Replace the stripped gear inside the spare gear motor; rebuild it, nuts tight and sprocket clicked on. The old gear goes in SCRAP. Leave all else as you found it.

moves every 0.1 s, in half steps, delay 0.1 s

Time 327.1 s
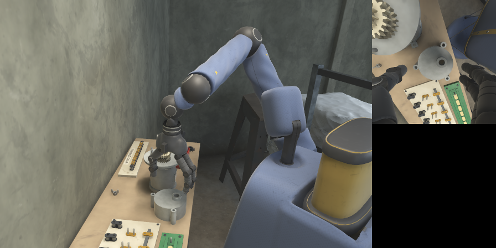C522 R490642469500600500584500446121t500427677i515571678m485571678e561532554

R501534494500522500500
R501514497500510500500
hold
hold
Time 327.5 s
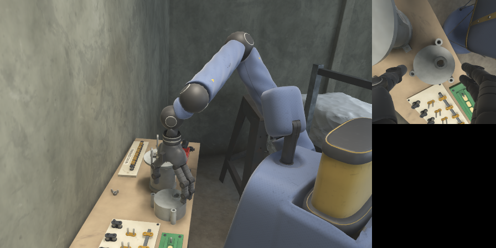C522 R490649468500600500575500434121t500427677i515571678m485571678e554538556

R499522498e491508501
R499546498e478516503
R499552498
R499542498
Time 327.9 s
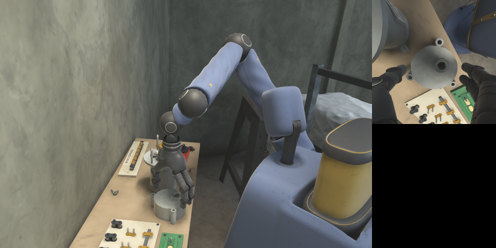C522 R490655468500600500575500434121t500427677i515571678m485571678e552539557

R501530497
R501520497
R501508497
R501502497
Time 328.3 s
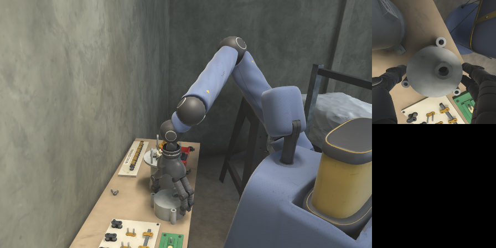C522 R490661468500600500575500434121t500427677i515571678m485571678e548543558

hold
Rt500505500i500497500m500496500
Rt500506500i500496500m500495500
Ri500496500m500495500
Ri500496500m500495500
Rt500497500i500496500m500495500
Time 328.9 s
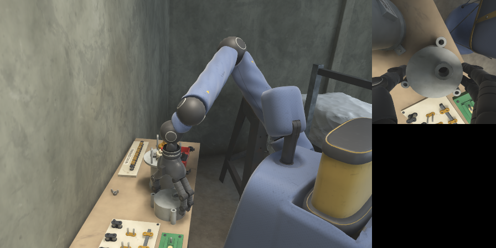C522 R490661468500600500575500434112t500432677i515567678m485566678e548543558

Ri500496500m500499500
Rt500499500i500501500
Rt500510501i500494501m500492501
Rt500521501i500486501m500484501
Rt500528499i500479500m500478500
hold
Rt500527499i500479500m500477500
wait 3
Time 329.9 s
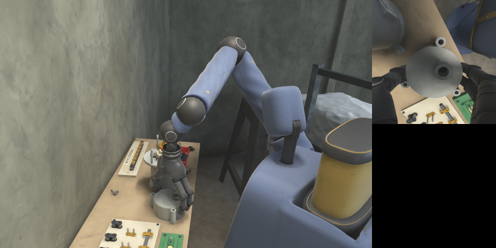C522 R490661468500600500575500434107t500433677i515563679m485564678e548543558

hold
hold
R501498497
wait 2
R501476497500496500500
R501452497500490500500
R502430499500478500500
R501414502502466499500e555456482
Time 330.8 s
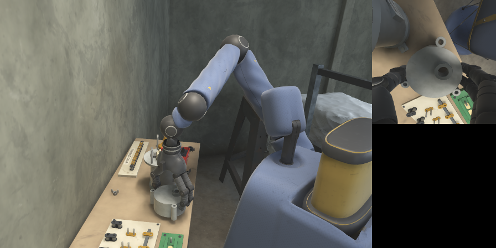C522 R490655468500600500579500438107t500433677i515563679m485564678e550541558

R497396507502458499500e570448475
R497386509500452500500e578446472
R493382519500450500500e584446470
R492384527500450500500e584448463
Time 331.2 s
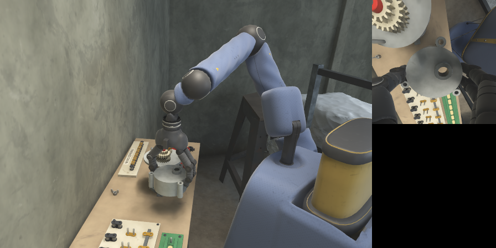C522 R489634470500600500594500467107t500433677i515563679m485564678e564531553

R490392536500452500500e580452461
R487402542502452499500
R485418553503456501500
R484432562501458502500
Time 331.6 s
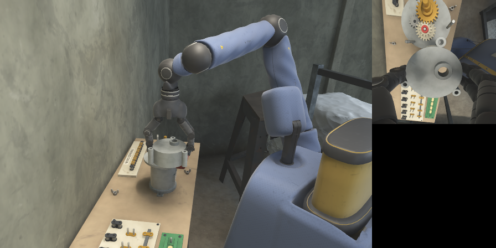C522 R487612479500600500600500503107t500433677i515563679m485564678e581520545

R483446574500458500500
R480460581502458499500e523492492
R479476579503462501500
R478490575503464501500
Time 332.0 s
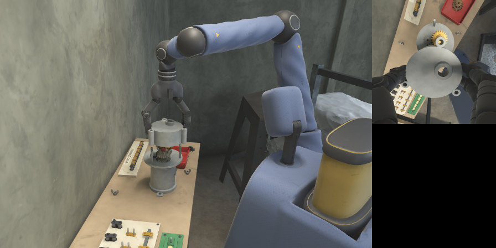C522 R484602496500600499594500533107t500433677i515563679m485564678e591516541

R486508555503470501500
R492526534503478501500
R496536515502488499500
R497534502
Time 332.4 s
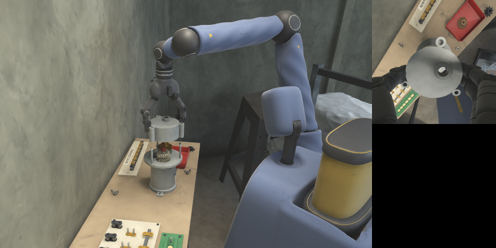C522 R481606507500600500586500551107t500433677i515563679m485564678e592516542

R499520496
hold
R502496496501500502500
hold
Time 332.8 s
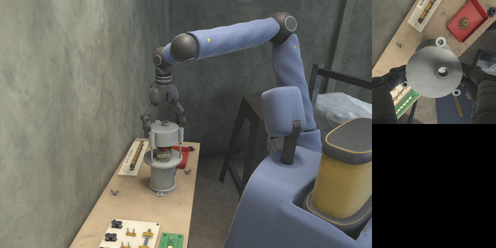C522 R481610507500600500586500552107t500433677i515563679m485564678e590518545

hold
R498498497
R497500495
R498504497
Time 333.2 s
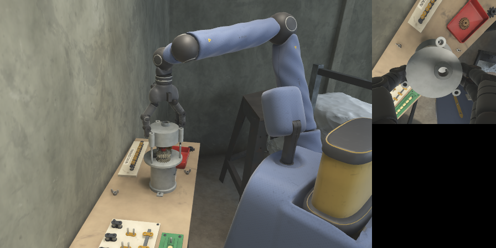C522 R480610507500600500586500552107t500433677i515563679m485564678e591518546

R501506497
R501510497
R499510496
R499506496
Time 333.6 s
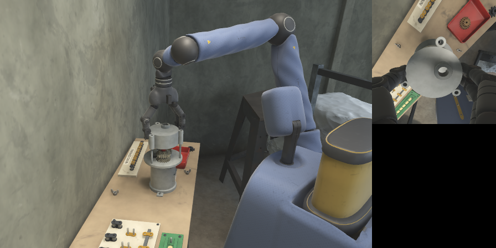C522 R480613507500600500586500552107t500433677i515563679m485564678e590519547

hold
R501496497
hold
R499500498
R499514498
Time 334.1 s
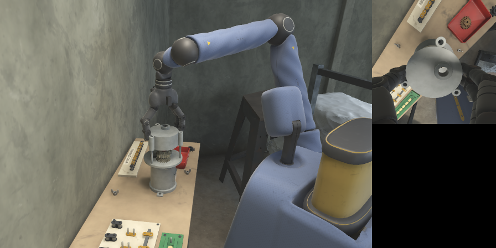C522 R480613507500600500586500552107t500433677i515563679m485564678e589519548

R501532497
R501542497
R501544497
R501536497
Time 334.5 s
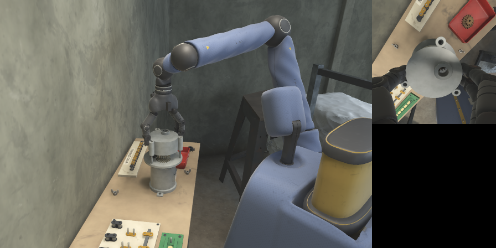C522 R480620507500600500586500552107t500433677i515563679m485564678e586521552

R501526497
R501516497
R501512497
hold
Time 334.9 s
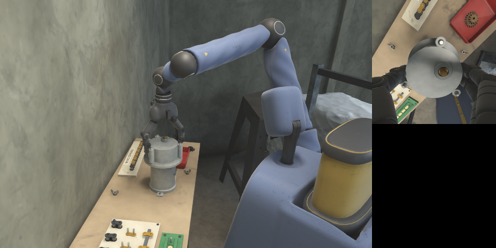C522 R480627507500600500586500552107t500433677i515563679m485564678e584524555

hold
Rt500521500i500484500m500483500
Rt500507500i500495500m500494500
Rt500499500i500501500m500501500
R499494496t500498500i500502500m500502500
R499484496t500497500i500503500m500503500e507492488
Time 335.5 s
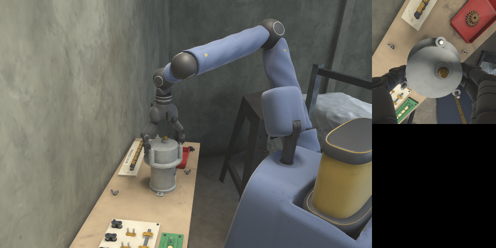C522 R480628507500600500586500552110t500432677i515565678m485565678e583524556

R501472497t500496500i500504500m500504500e512488485
R501470497t500495500i500506500m500506500e512490485
R501476497t500497500i500504500m500504500
R499486498
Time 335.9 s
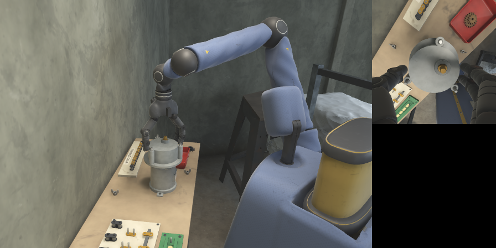C522 R480623507500600500586500552119t500428677i515569679m485569678e585522554

hold
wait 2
Rt500499500i500501500m500501500
Rt500494501i500506501m500506501
Rt500488501i500513500m500513501
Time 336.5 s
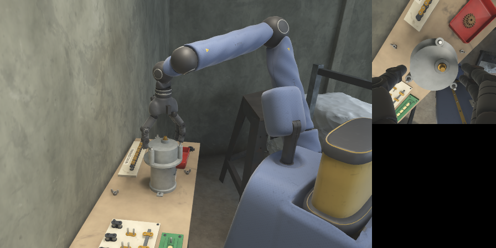C522 R480622507500600500586500552122t500427677i515571679m485571678e586522552

Rt500486500i500516499m500515500
Rt500488499i500513499m500512499
hold
Ri500502500
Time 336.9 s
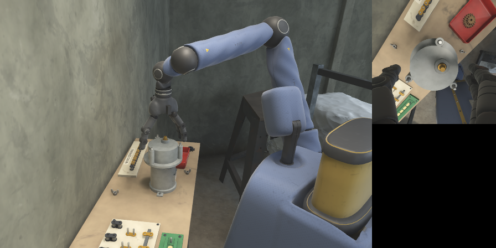C522 R480622507500600500586500552152t500411677i515589678m485588679e586522552

hold
hold
R503476498500494500500t500509500i500491500m500491500
R509452503500486500500t500512500i500488500m500488500
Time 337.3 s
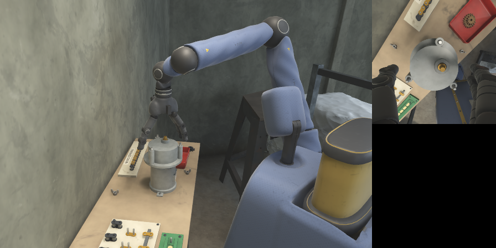C522 R480621507500600500585500552152t500408677i515590678m485590678e586522552

R527438518500478500500t500511500i500489500m500489500
R547442534500474500500t500508499i500490499m500489499e563486501
R571460551500468500500t500507500i500489500m500489500e574498532
R585482566500464500500t500506500i500489500m500489500e574516563
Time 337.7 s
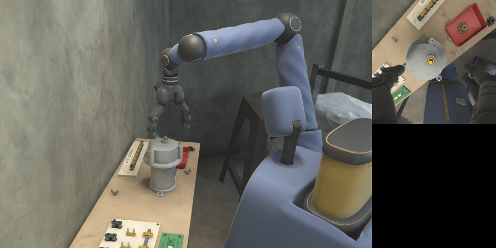C522 R488610513499600500575501566128t500423677i515574678m485573678e596518550

R586508567502466499500t500506500i500488500m500488500e574522571
R579530560501468497500t500507500i500489500m500488500
R565554546501468497500t500508500i500489500m500488500
R550576534502468499500t500508500i500488500m500488500
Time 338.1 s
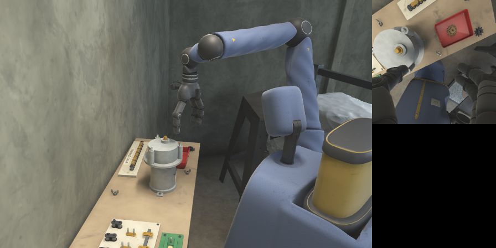C522 R505613527499600499556501583106t500431677i515560678m485559678e613522564

R529598521502468499500t500509500i500488500m500488500
R514612510502472499500t500509500i500488500m500488500e483534550
R504616502502482499500t500509500i500488500m500488500e468534546
R503610498t500509500i500488500m500488500e459536547
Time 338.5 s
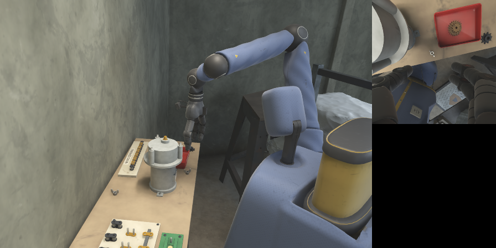C522 R511635531500600500537500593081t500442677i515546678m485545678e615529575

R501596497t500509500i500488500m500488500e460534544
R501580497t500511500i500488500m500488500e466530535
R501560497t500512500i500489500m500494500e475524527
R501542497t500512500i500494500m500495500
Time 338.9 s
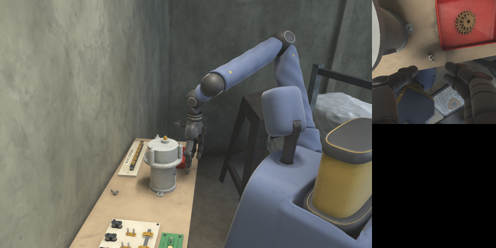C522 R511655531500600500536500593054t500454677i515531678m485531678e606535583

R501520497t500513500i500496500m500496500
Rt500513500
Rt500503499i500496499m500496499
Rt500509497i500491498m500491498
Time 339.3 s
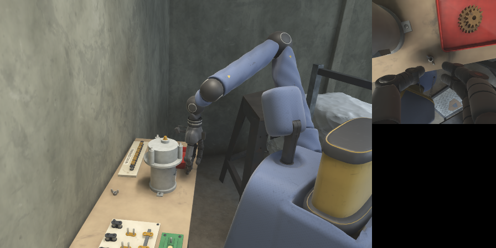C522 R511659531500600500536500593034t500470677i515526678m485526678e603538586

R499502498t500504499i500498499m500498499
R499514496500504500500t500511498i500495499m500495499
R501526494500506500500t500499501i500505501m500504501
R501528497i500504501
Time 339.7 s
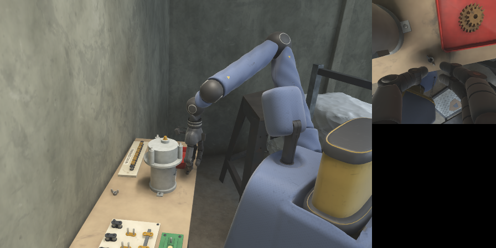C522 R511661531500600500538500592021t500477675i515521677m485521677e602538586

R499524498500502500500
R501516497
R501512497
hold
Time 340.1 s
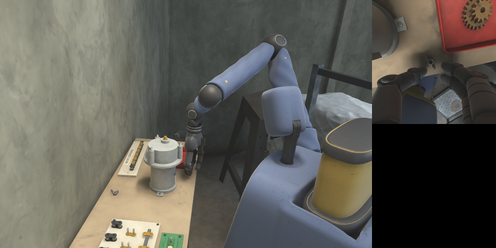C522 R511666531500600500539500592029t500473676i515525678m485525678e599541588

hold
R501498497t500503500i500496500m500496500
Rt500504500
Ri500495500m500496500
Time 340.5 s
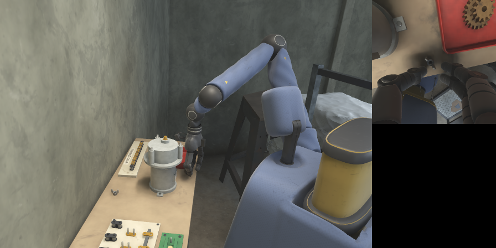C522 R511667531500600500539500592026t500474676i515523678m485523678e599541589

Rt500504500i500495500m500496500
Rt500504500i500495500m500496500
Rt500504500i500495500m500496500
Rt500504500i500495500m500496500
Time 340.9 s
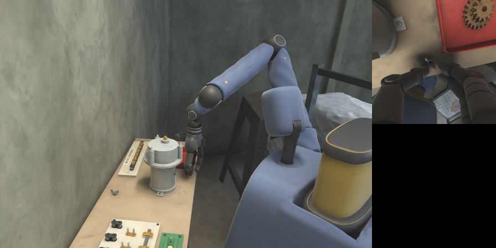C522 R511667531500600500539500592016t500479676i515518678m485519678e599541589

Rt500504500i500495500m500496500
Rt500504500i500495500m500496500
Rt500504500i500495500m500495500
Rt500504500i500495500m500495500
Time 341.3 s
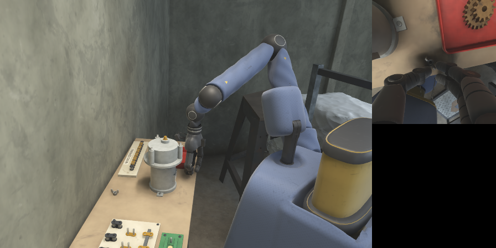C522 R511667531500600500539500592006t500484676i515512678m485514678e599541589

Rt500504500i500495500m500495500
Rt500504501m500495500
Rt500504501i500498500
Rt500500499i500498499m500499499
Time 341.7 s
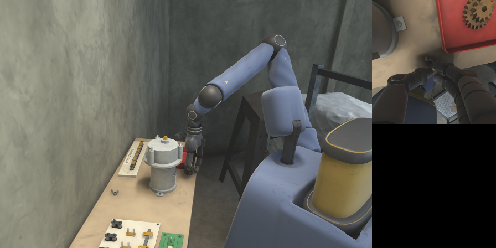C522 R511667531500600500539500592000t500488677i515508679m485508678e599541589

Rt500503498i500495498m500498499
Rt500506496i500492497m500496498
Rt500508496i500492497m500495498
Rt500508497i500492497m500495498
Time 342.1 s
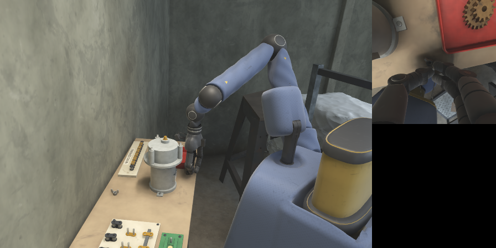C522 R511667531500600500539500592000t500490676i515506678m485505677e599541589

hold
hold
R499474498e516490492
R498448497500502500500i500491496e529480483
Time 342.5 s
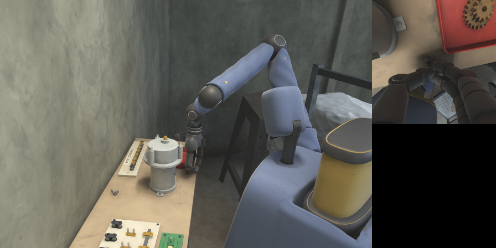C522 R511667531500600500539500592000t500491676i515507678m485504676e599541589

R499424496e540474478
R498408494500504500500e543472474
R498390489500506500500e545466463
R494378484502506499500e542462452
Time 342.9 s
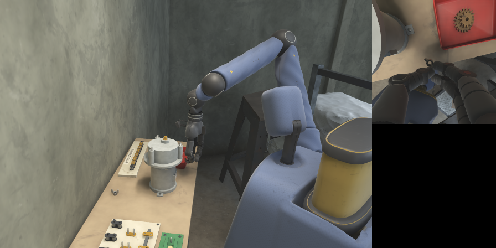C522 R511650530499600500541501591000t500491676i515506678m485504676e607535584

R493374476502504499500e534460443
R490378468502504499500
R486390458499504498500e496476462
R483406449499506498500e479482468
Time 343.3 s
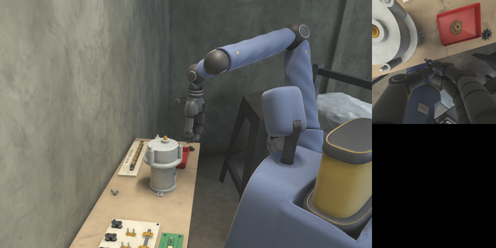C522 R510624525499600500544500590000t500491676i515506678m485504676e614527572

R477432438
R475454427502504499500
R474480426502504499500
R477500434
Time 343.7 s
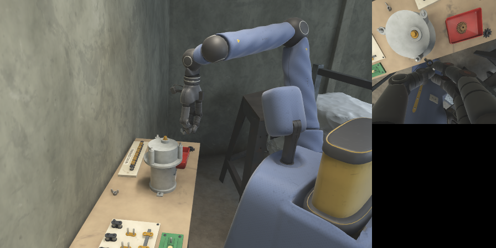C522 R505610512500600500547500588000t500491676i515506678m485504676e609522563

R485520457498502501500
R494528480498502501500
R500522493
R499508496
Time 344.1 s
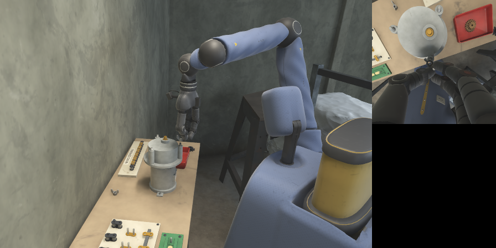C522 R502615505500600500549500587000t500491676i515506678m485504676e602523562

hold
hold
R500502500
R499504503
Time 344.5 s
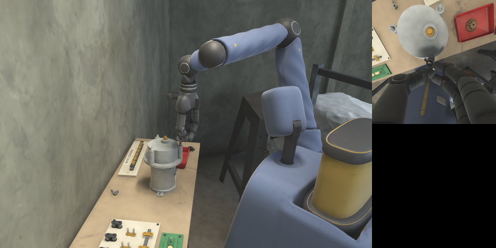C522 R502615505500600500549500587000t500491676i515506678m485504676e601523563

R498508501
R499510498
R499510496500506500500
R501508494500514500500
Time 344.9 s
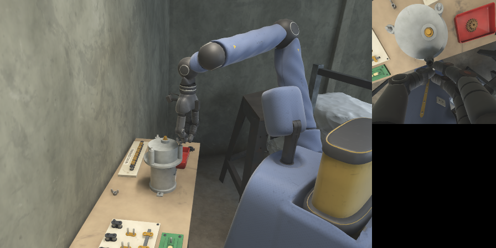C522 R502617505500600500549500587000t500491676i515506678m485504676e600524564

R500506493500524500500
R499502491500534500500e492504503
R498500489500538500500e491504501
R498498489501538502500e491504504
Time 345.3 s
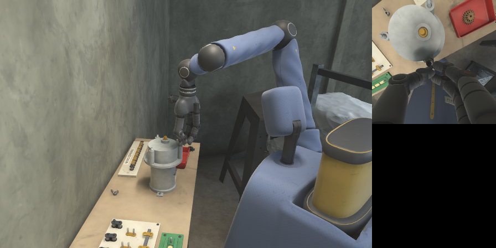C522 R502619504500600499566500575000t500491676i515506678m485504676e598525566

R498498494501524502500e492504506
hold
hold
R499498496500508500500t500505498i500493497
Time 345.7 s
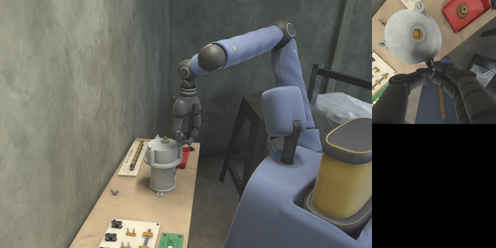C522 R502619504500600500576500565000t500491676i515506678m485504676e597526566

R499498496500514500500t500502499i500498499m500499500
R499498496500510500500t500499500i500501500m500501500
Rt500498500i500502500m500502500
Rt500496500i500503500m500504500
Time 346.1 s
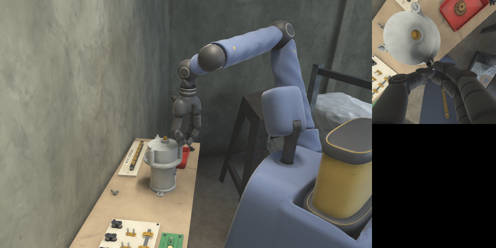C522 R502619503500600500580500560000t500490676i515508678m485505676e596526567

R499498498t500495500i500504500m500505500
R497496502t500486501i500515500m500514501
R494494509t500478500i500519499m500519501
R487494516t500477500i500515500m500516501
